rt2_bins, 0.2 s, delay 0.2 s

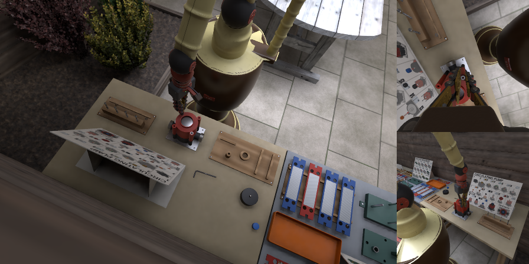R 384 -69 945, 0 1 -100, -94 34 0, 11. Base. Camera 827 124 1756, -41 -9 -91, -39 92 8

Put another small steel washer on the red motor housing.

0 128 128 128 128 128 128 224 128 128 128
